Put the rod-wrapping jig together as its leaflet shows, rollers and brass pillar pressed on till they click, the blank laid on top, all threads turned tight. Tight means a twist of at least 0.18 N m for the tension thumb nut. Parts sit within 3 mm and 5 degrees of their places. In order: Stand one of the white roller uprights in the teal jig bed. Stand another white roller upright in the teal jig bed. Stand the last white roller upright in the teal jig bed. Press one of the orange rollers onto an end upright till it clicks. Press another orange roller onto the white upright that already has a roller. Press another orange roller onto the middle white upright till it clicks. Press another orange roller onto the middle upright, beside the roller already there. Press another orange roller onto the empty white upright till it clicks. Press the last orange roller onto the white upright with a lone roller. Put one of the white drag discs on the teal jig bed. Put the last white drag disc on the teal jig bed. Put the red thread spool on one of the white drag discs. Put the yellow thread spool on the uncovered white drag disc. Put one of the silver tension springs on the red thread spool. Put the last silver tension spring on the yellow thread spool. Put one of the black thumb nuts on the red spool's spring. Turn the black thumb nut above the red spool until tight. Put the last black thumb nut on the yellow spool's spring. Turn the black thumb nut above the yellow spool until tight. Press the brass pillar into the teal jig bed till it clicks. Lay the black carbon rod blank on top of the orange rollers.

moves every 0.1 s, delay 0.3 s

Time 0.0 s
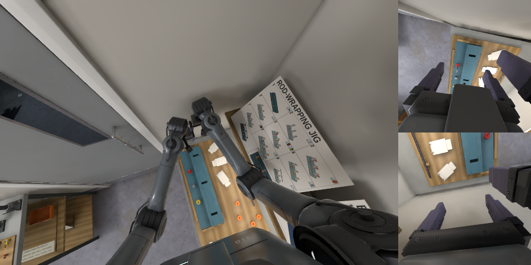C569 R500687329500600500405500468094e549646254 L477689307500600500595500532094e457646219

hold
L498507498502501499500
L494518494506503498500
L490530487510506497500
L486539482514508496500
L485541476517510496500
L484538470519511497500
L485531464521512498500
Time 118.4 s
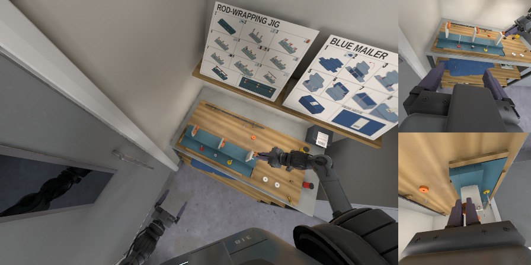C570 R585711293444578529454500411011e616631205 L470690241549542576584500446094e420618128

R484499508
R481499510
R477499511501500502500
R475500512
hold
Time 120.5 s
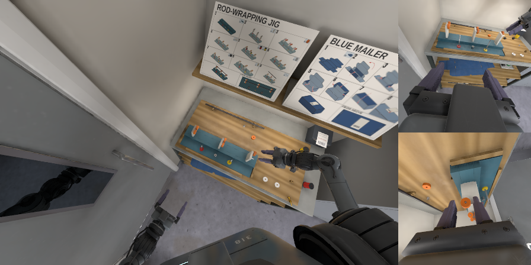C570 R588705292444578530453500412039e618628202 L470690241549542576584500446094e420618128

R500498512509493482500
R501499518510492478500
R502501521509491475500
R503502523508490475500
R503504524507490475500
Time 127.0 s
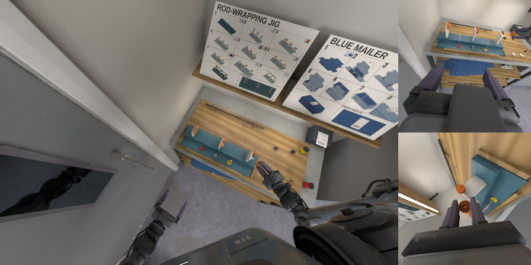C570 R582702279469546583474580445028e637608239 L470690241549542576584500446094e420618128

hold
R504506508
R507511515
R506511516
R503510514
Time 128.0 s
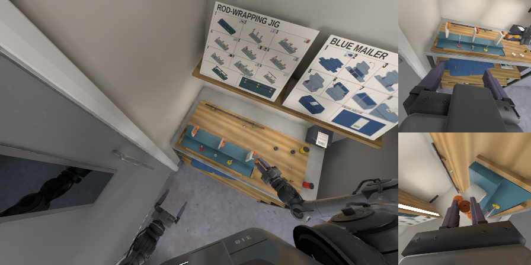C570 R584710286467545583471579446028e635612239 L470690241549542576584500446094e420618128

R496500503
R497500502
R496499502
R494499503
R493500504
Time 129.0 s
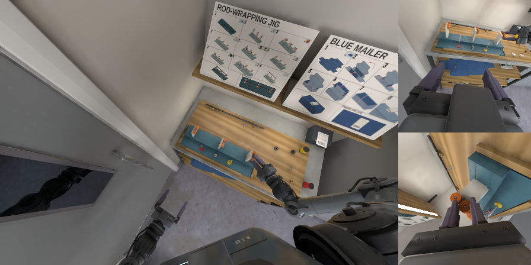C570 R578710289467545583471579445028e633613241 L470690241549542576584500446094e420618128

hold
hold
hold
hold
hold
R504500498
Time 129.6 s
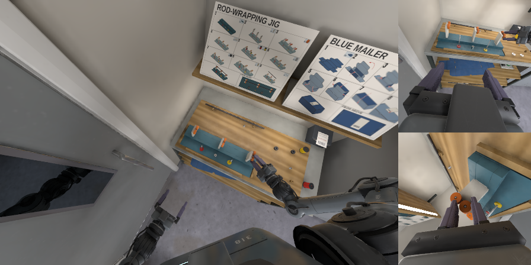C570 R578710289466545583471579445034e633613241 L470690241549542576584500446094e420618128

R509501496
R511501496
R510501496
hold
hold
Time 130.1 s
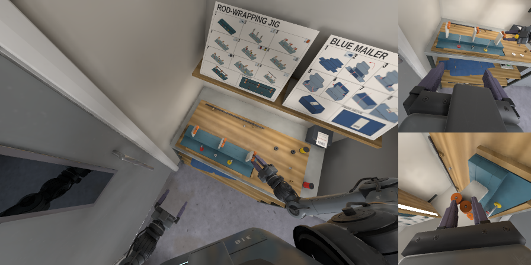C570 R579710289466545583471579445034e634613240 L470690241549542576584500446094e420618128

hold
R500500500500501500478
hold
hold
hold
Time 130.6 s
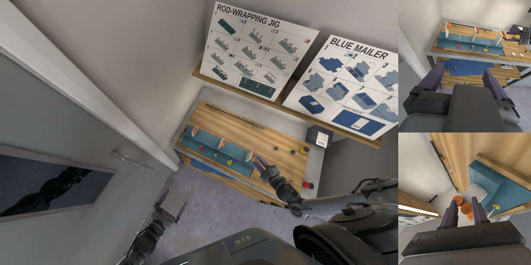C570 R583710287466545583472579445034e634612240 L470690241549542576584500446094e420618128

hold
hold
R498500502
R494500504
R490499506
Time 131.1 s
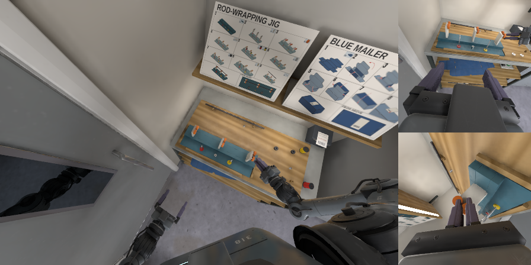C570 R583710287467545583471579445012e634612240 L470690241549542576584500446094e420618128

R488499507
R487499507
R483498510
R479498513
R476498515
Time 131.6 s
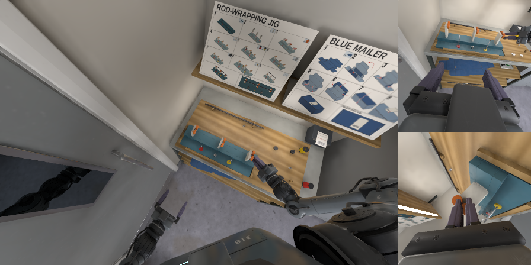C570 R580710289467546583471579445012e633613240 L470690241549542576584500446094e420618128

R474498516
hold
R479499512
R488500506
R497501500502498504529
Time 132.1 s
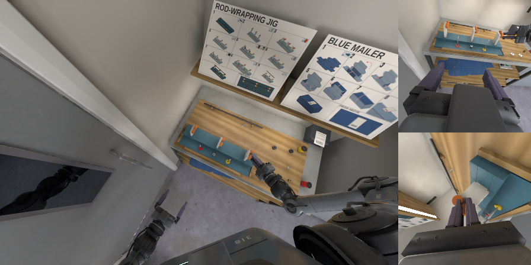C570 R578709290470548582474579444011e633613242 L471691241549542576584500446094e420618128

R505501495
R509497488
R509492481e504495497
R506491483e503496499
R502495493
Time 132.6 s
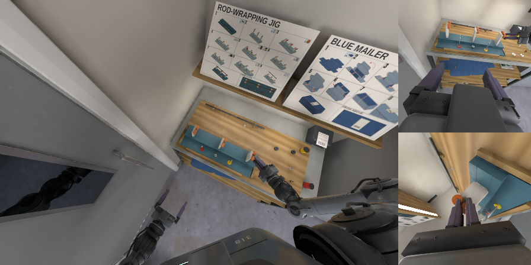C570 R581709288467546583472579445012e634612240 L470690242549542577584500446094e420618128

R500499499
hold
hold
hold
hold
R503494496500500499507
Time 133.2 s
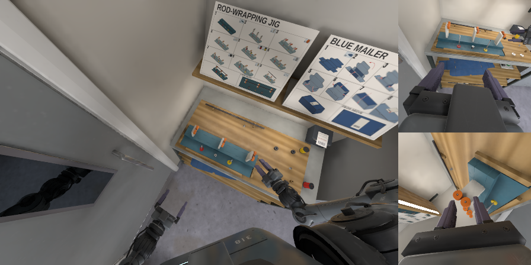C570 R583707282467545583472579445040e636610239 L470690241549542576584500446094e420618128

R505487492500499496500
R500487486499495489500
R494491483499492482500
R495495484499490480500
R499497487498490480500
R503498489498489480500
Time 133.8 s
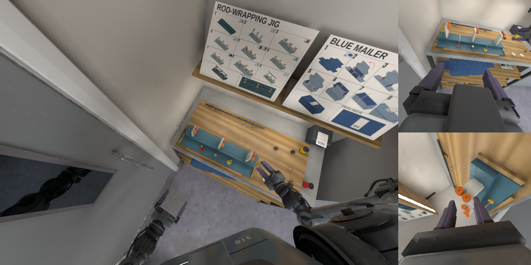C570 R583702278468550580484581443047e638606240 L470690241549542576584500446094e420618128

R505500489497487479500
R508502490497486479500
R510502492497485479500
R511504492496485479500
R512505492495484479500
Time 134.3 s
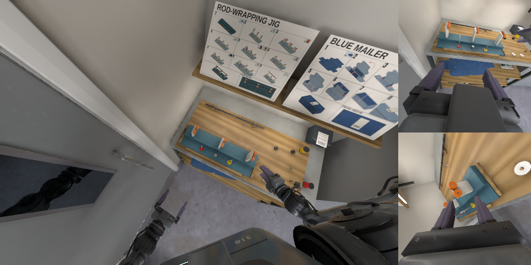C570 R584701270475566571529575441047e641598242 L470690241549542576584500446094e420618128

R512507492494483480500
R513508493494482481500
R514509495494481482500
R514511495494481483500
R513513495493481484500
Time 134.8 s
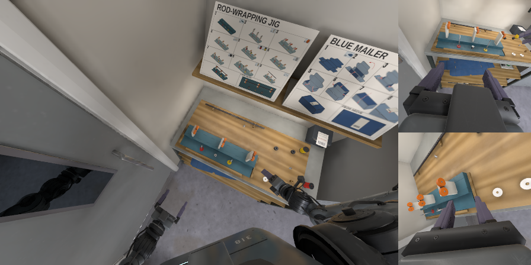C570 R589703266483579559568552449047e643590245 L470690241549542576584500446094e420618128

R513516495492480484500
R513519497492480485500
R512523497492480486500
R508525498493482489500
R504523499494486491500
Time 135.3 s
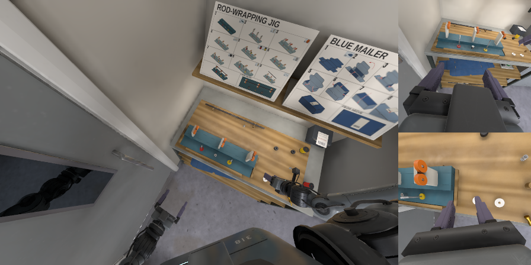C570 R598711263493591541596517480047e644585247 L470690241549542576584500446094e420618128

R502514499496492495500
hold
hold
hold
hold
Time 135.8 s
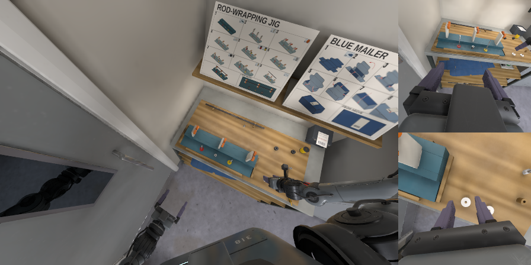C570 R601722262499596529600500504047e642589249 L470690241549542576584500446094e420618128

hold
R500512500
R499523501
R498523500
R500519501
R501515500
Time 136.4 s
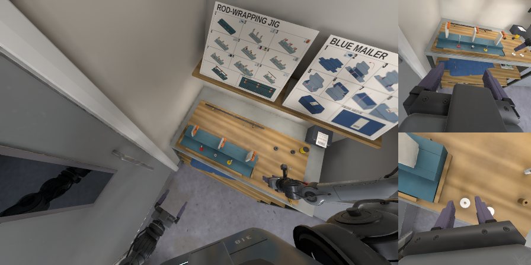C570 R601726262499596529600500504047e642591249 L470690241549542576584500446094e420618128

R500512500500500500476
hold
R500502500
R500500500
hold
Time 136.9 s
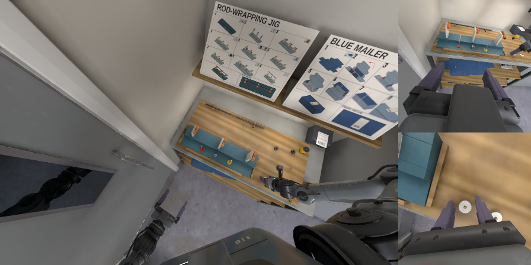C570 R601734262499596530600500504047e639600248 L470690241549542576584500446094e420618128

hold
R500498500
R500490500
R497482499
R488479498
R476479497500501500500
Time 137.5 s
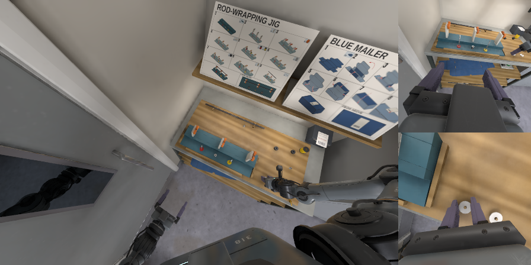C570 R601734262499596529600500504029e639600248 L470690241549542576584500446094e420618128

R463478502e498499507
R453478509500501500500
R449479515
R449481517499501500500
R449483521500502500500
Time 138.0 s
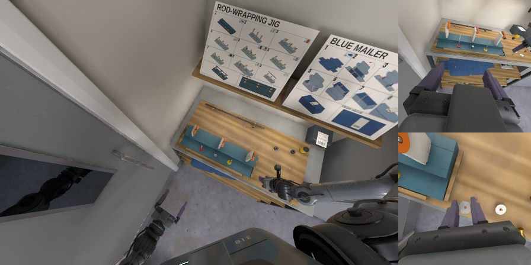C570 R591723262499596529600500503029e640595250 L470690241549542576584500446094e420618128

R449485523
R449487524
R450488525499501500500
R451489526
R451489526500501499500
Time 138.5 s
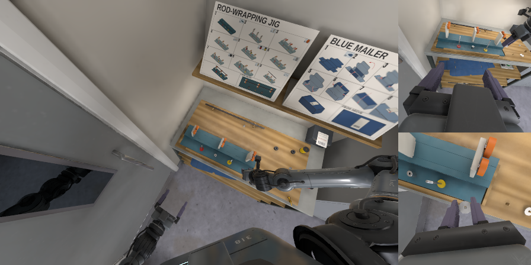C570 R562713273500596530600500500029e634604255 L470690241549542577584500446094e420618128

R451491526500501499500
R451493527500501500500
R451494528500501500500
R451496528500501499500
R452499528500501499500
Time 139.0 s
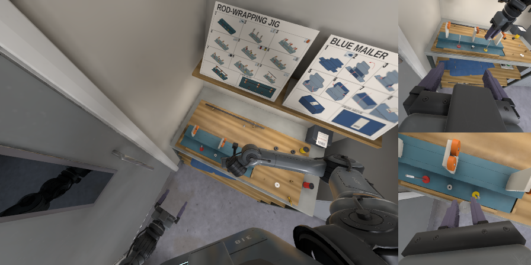C570 R537707287500595530600500499029e613627260 L470690241549542577584500446094e420618128

R455502526500501500500
R467507520500501500500
R480511512500501500500
R491508505
R497503502
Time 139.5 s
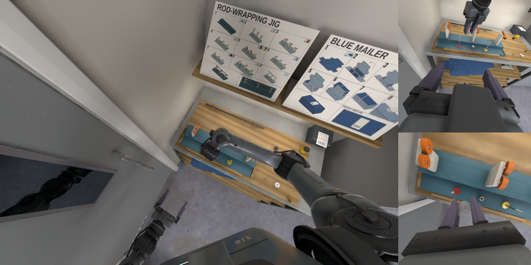C570 R508705305501596529600500496029e582638268 L470690241549542577584500446094e420618128

R499501501
hold
hold
hold
R501503507
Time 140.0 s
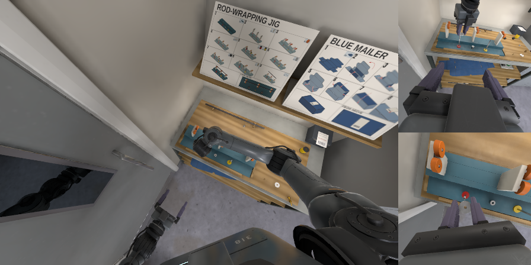C570 R503708309502596529600500495029e577637271 L470690241549542576584500446094e420618128

R501506514
R501507512
R500508506
R500509501
R500508500
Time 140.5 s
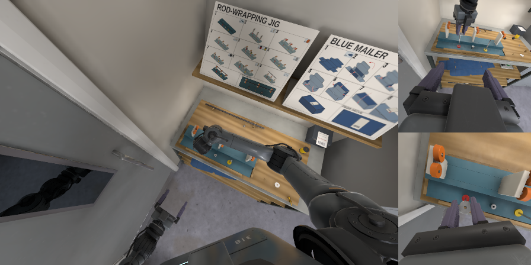C570 R503710313502596529600500495029e577636273 L470690242549542576584500446094e420618128

hold
hold
hold
R500507501
R500513501
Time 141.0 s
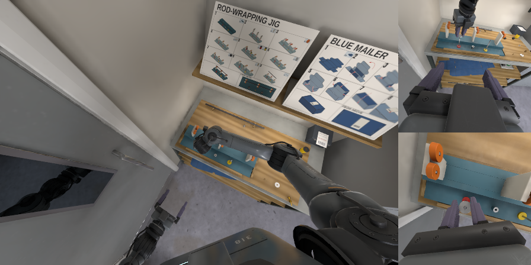C570 R503714313502596529600500495029e578634274 L470690241549542576584500446094e420618128

R500513500
R500510500
hold
hold
R500500501
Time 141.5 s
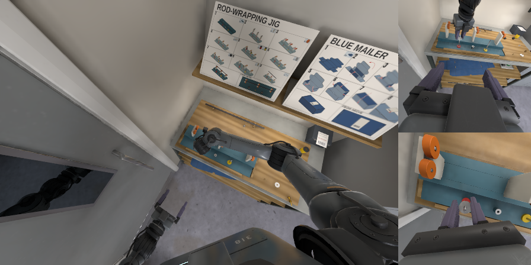C570 R503718313502596529600500495029e577634275 L470690241549542576584500446094e420618128

hold
R500502501
R500510500
R500519500
R500524500
R500523501
R500517500
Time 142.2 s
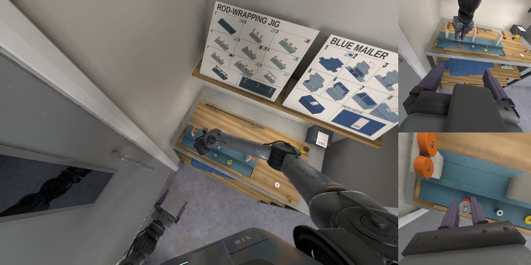C570 R503721313502596529600500495029e577634275 L470690241549542576584500446094e420618128

R500511500
R500505500
hold
R500500500
hold
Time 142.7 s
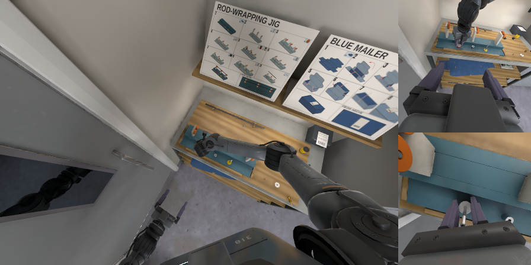C570 R503732313502596529600500495029e574634276 L470690241549542576584500446094e420618128

R500500500500500500511
hold
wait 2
R500499500
R500490500
R500479500
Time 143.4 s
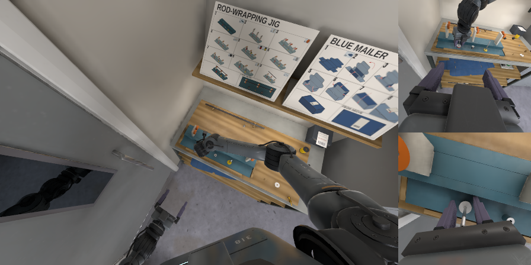C570 R503732313502596529600500495040e573634276 L470690241549542576584500446094e420618128

R501472500
R500468500500500500507
R500466500
R501467497500501500500
R509476487499504500500
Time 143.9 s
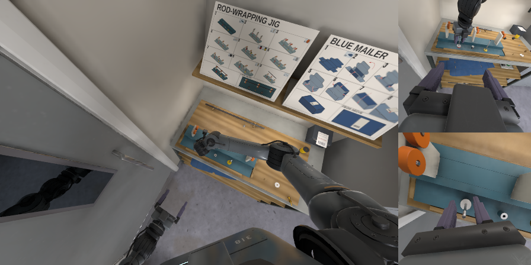C570 R503724313501596529600500495040e576634276 L470690241549542576584500446094e420618128

R518486477499507500500
R532492469499510500500e519516466
R543494466499512500500e524521447
R551496467499513500500e528520433
R555498468499513500500e533510430
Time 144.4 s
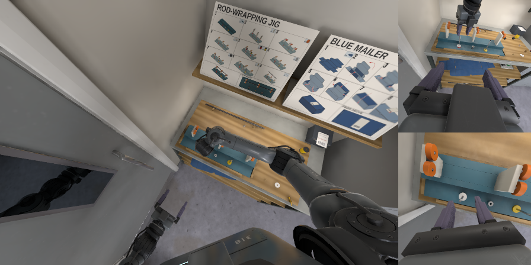C570 R507709308502596529599501490047e581637270 L470690241549542576584500446094e420618128

R557499471499512499500e541498439
R557499473499511499500e547485457
R556500474499511499500e553475478
R556501475500511500500e558462494
R556502476500511500500e561451504
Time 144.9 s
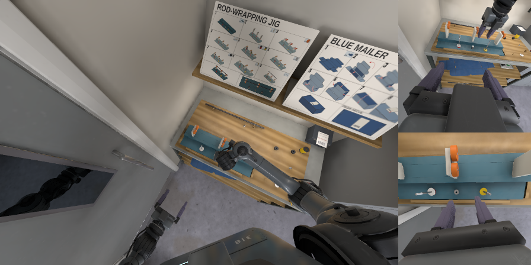C570 R534706290508596525594501467047e598644236 L470690241549542576584500446094e420618128

R557503476500511500500e556441510
R556503476500511500500e548436514
R556504477500511500500e538437516
R557506478500512500500
R557507478500512500500
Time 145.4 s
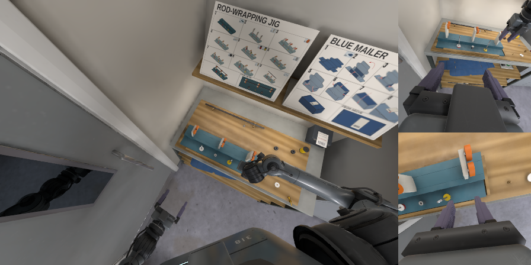C570 R565707275514596523585500447047e629620232 L470690241549542576584500446094e420618128

R556509479500512499500
R556511480501512499500
R554516480501513499500
R550520481501513499500
R536522487501511499500
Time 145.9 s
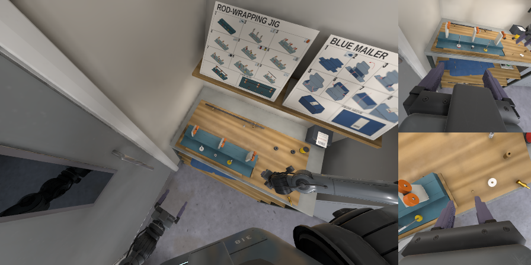C570 R593710263519596519573499431047e644590240 L470690241549542576584500446094e420618128

R521521492501509499500
R509513496
hold
R500500501500500500500
hold
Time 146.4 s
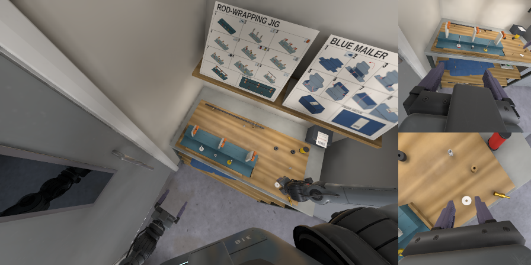C570 R619721252525596516554500416047e645587238 L470690241549542576584500446094e420618128

R500502500
R500511501
R499521501
R498522501
R499519500
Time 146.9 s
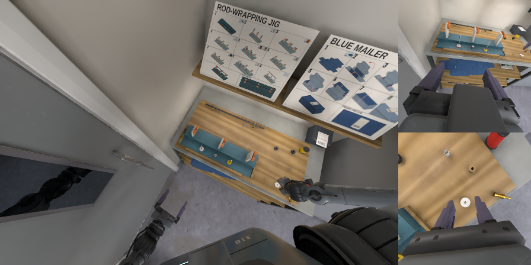C570 R619722252525596515553500415047e645588238 L470690241549542576584500446094e420618128

R501515501
R500512500500500500476
R500506500
hold
hold
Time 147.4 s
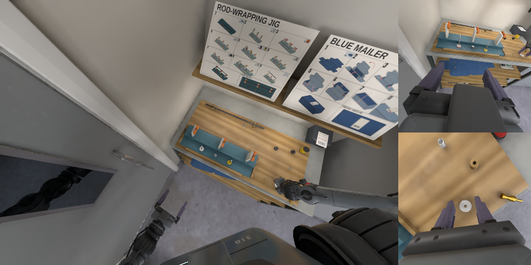C570 R619733253525596515553500415047e642599231 L470690241549542576584500446094e420618128

R500500500
hold
hold
hold
R500498500
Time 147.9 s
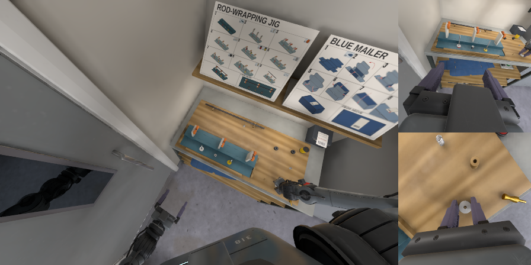C570 R619734253525596515553500415029e642600231 L470690241549542576584500446094e420618128

R500489500
R498478501500498500500
R487470506499492501500
R475467511499487501500
R462470516499484501500
R452475520499482501500
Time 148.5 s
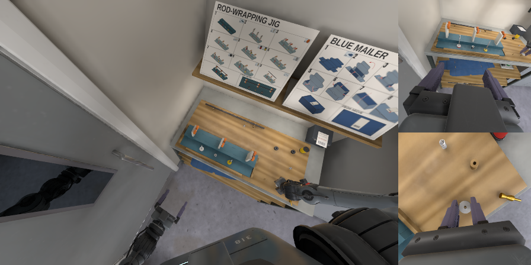C570 R619729253525596516554500416029e644595233 L470690241549542576584500446094e420618128

R447480522499482501500
R445484523499482501500
R445486524500482500500
R445488524500483500500
R444491524501483501500
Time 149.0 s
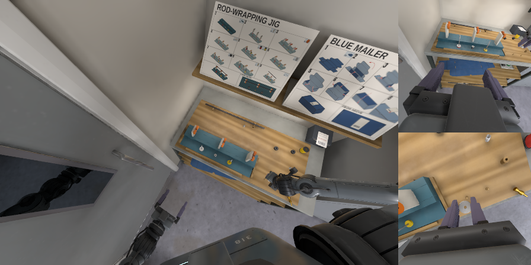C570 R600715261518596520575500434029e644591240 L470690241549542577584500446094e420618128

R444493524501482501500
R445495523501481500500
R447497523501481499500
R459500517501483500500
R473503511502486500500
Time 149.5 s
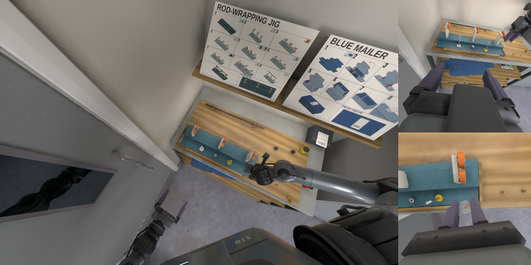C570 R566708276509596525594501466029e635612238 L470690241549542577584500446094e420618128

R487503506501491500500
R495502503
hold
R500500500500500500500
hold
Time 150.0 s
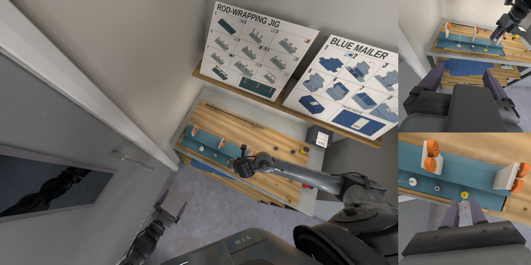C570 R547708285502596529600500495029e624624244 L470690241549542576584500446094e420618128

hold
R500503507
R500506513
R500508511
R501509504
R501509501
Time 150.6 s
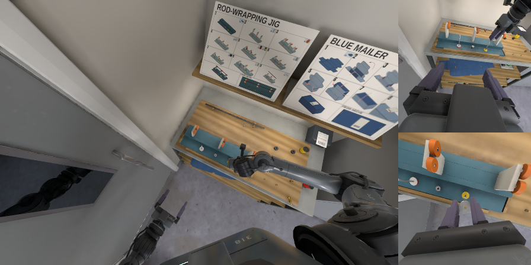C570 R547708286501596529600500495029e623624244 L470690241549542576584500446094e420618128

R500507501
R500505500
hold
hold
hold
